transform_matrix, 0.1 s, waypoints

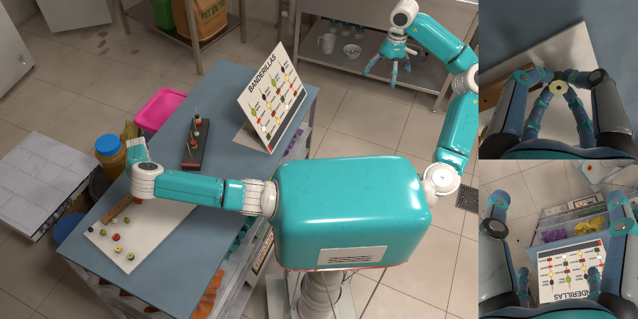R 439 -204 435, 0 0 -100, 0 100 0, 126, tips 0 -73 123, 72 0 123, 0 72 123, -72 0 123. L 326 679 37, 1 -1 -100, 93 -38 1, 19, tips 0 17 123, 16 0 123, 0 -15 123, -16 0 123. Base. Camera -608 288 1313, 62 2 -78, -3 -100 -5
right matrix: -1.000 0.001 -0.002 0.439 0.001 1.000 0.002 -0.204 0.002 0.002 -1.000 0.435; gripper: 0.126; thumb: 0.000 -0.073 0.123; index: 0.072 0.000 0.123; middle: 0.000 0.072 0.123; ring: -0.072 0.000 0.123
left matrix: 0.379 0.925 0.008 0.326 0.925 -0.379 -0.005 0.679 -0.002 0.010 -1.000 0.037; gripper: 0.019; thumb: 0.000 0.017 0.123; index: 0.016 0.000 0.123; middle: 0.000 -0.015 0.123; ring: -0.016 0.000 0.123
base: 0.000 0.000 0.000

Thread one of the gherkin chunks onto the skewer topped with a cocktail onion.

right matrix: -1.000 0.000 -0.001 0.440 0.000 1.000 0.000 -0.204 0.001 0.000 -1.000 0.436
left matrix: 0.378 0.926 0.008 0.351 0.926 -0.378 -0.005 0.660 -0.002 0.009 -1.000 0.089; gripper: 0.005; thumb: 0.000 0.008 0.119; index: 0.002 0.000 0.117; middle: 0.000 -0.001 0.117; ring: -0.004 0.000 0.117
